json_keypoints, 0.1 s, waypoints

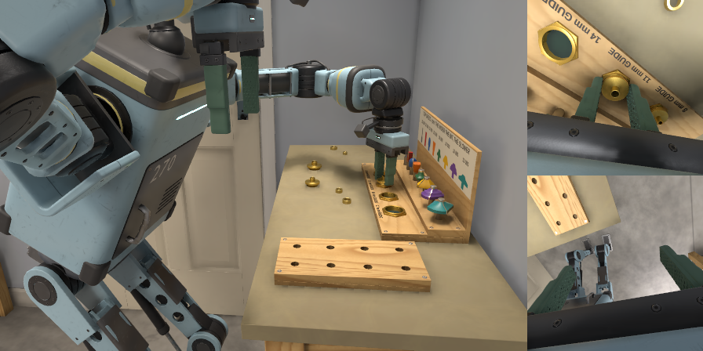R 349 -275 301, 1 -1 -100, 0 -100 1, 110. L 546 253 37, 0 0 -100, -53 85 0, 33. Base. Camera 509 -751 396, -25 91 -33, 97 25 -4
{"right": {"points": [347.7, -274.2, 421.2, 348.5, -209.9, 300.8, 348.6, -339.9, 301.5]}, "left": {"points": [545.7, 252.9, 157.4, 531.3, 275.4, 37.4, 559.7, 230.6, 37.4]}, "base": [0.0, 0.0, 0.000]}

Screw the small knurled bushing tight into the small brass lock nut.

{"right": {"points": [348.4, -274.2, 421.1, 348.4, -209.2, 301.1, 348.4, -339.2, 301.2]}, "left": {"points": [545.6, 252.8, 156.4, 548.5, 275.8, 36.4, 542.5, 230.1, 36.3]}, "base": [0.5, -0.1, 0.000]}
